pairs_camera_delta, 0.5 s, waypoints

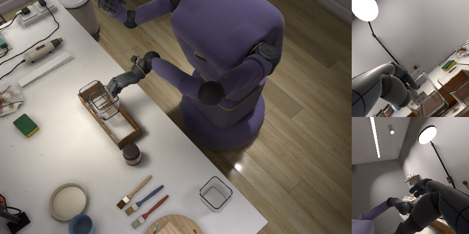R -238 -461 1329, 89 45 2, -27 55 -79, 83, tips 17 -11 104, 26 92 107, 7 92 107. L -248 -96 1294, -47 73 50, 61 -14 78, 0, tips 17 -33 105, 26 -47 106, 7 -47 106. Camera 1249, -1 -48 -87

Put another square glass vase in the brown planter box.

R: position x=+0 y=+0 z=+0 rotation rx=+0.0 ry=-0.1 rz=+0.1 | L: position x=-2 y=+23 z=+48 rotation rx=+0.3 ry=+0.3 rz=+0.3 thumb thumb_x=+4 thumb_y=-26 thumb_z=-13 index index_x=+0 index_y=+21 index_z=-13 middle middle_x=+0 middle_y=+12 middle_z=-6
